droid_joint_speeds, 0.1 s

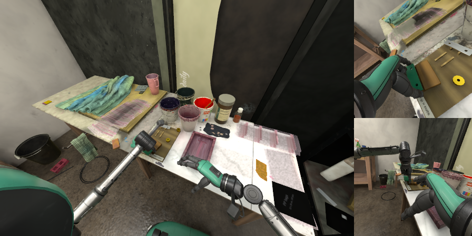R joints 4 32 -38 113 86 -34 -36, 329 61 93, -13 70 -70, 61 61 50, 96, tips 15 -12 123, 21 106 124, 4 106 125, -13 107 122, -28 104 102. L joints 2 24 -13 115 -14 -92 92, 443 305 42, 19 -8 -98, -33 -95 2, 59, tips 15 2 124, 15 -99 126, 6 -45 62, -10 -43 56, -22 -42 51. Torso joints 239. Base. Camera 140 25 596, 69 23 -69, 29 -96 -4

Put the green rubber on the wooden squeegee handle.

[0.00, 0.00, 0.00, 0.00, 0.00, 0.00, 0.00, 0.00, 0.000, 0.000, 0.000, 0.000, 0.000, 0.000, 0.000, 0.000, 0.000, 0.000, 0.000, 0.000, 0.000, 0.000, 0.000, 0.00, -0.01, -0.01, 0.00, -0.01, 0.00, 0.01, 0.54, 0.000, 0.000, 0.000, 0.000, 0.000, 0.000, 0.000, 0.000, 0.000, 0.000, 0.000, 0.000, 0.000, 0.000, 0.000, 0.000, 0.000, 0.000, 0.00]
